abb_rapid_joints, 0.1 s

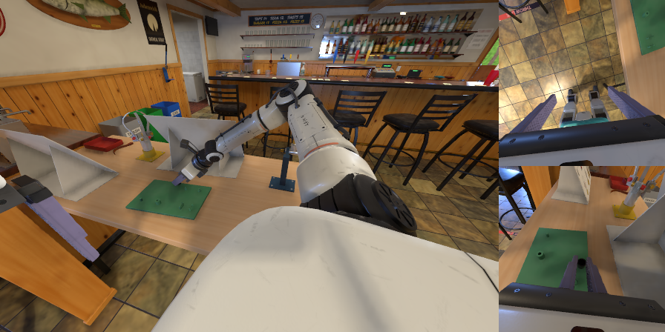R joints -57 114 23 91 72 -7 36, 608 -458 944, 74 10 -67, 13 -99 0, 20. L joints 118 8 -88 90 118 -96 84, 372 -33 1157, 0 0 -100, 0 -100 0, 128. Torso joints 407. Base. Head -66 34. Camera 106 -81 1394, 34 -75 -57, -91 -41 0
T_ROB_R: MoveAbsJ [-57.2,114.4,22.9,91.4,72.1,-7.3,36.4], vmax, fine, tool0;
T_ROB_R: g_MoveTo 20.2;
T_ROB_L: MoveAbsJ [117.7,7.6,-87.6,89.8,117.6,-95.7,84.3], vmax, fine, tool0;
T_ROB_L: g_MoveTo 128.0;
Set_torso [407.4];
Set_base [0.0,0.0,0.0];
Set_head [-65.9,34.5];

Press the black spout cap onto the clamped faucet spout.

T_ROB_R: MoveAbsJ [-45.6,112.7,13.6,95.8,78.8,-8.6,29.5], vmax, fine, tool0;
T_ROB_R: g_MoveTo 0.0;
T_ROB_L: MoveAbsJ [117.8,7.4,-87.6,89.7,117.6,-95.7,84.3], vmax, fine, tool0;
Set_head [-65.8,34.4];
